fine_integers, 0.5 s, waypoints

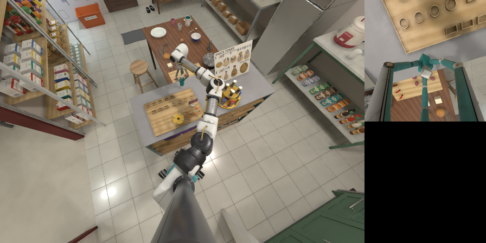R 541 -649 132, 0 0 -100, 96 27 0, 29, tips 0 -19 198, 18 8 199, -21 11 199. Base. Head -50 68. Camera 27 -55 1042, 24 -28 -93, -76 -65 0
54120,-64948,13161,-19013,-25005,-20,2919,0,-1869,19764,1841,835,19923,-2149,1085,19911,0,0,0,-8649,11858

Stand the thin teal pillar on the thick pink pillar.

42867,-70011,19903,-19114,-24897,-16,1419,0,-1225,19584,145,341,19424,-551,583,19511,0,-40,4,-8639,11859
